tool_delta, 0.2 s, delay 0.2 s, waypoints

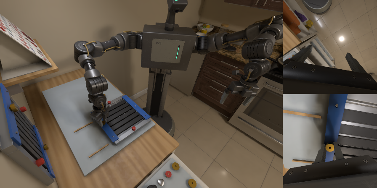R -206 710 527, 0 100 0, 47 0 88, 25. L 510 502 524, 0 100 0, 100 0 -8, 110. Base. Camera 1621, 3 66 75, 100 -4 0

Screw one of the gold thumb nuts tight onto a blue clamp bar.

R498499502500500606495 L500500500 B500500501
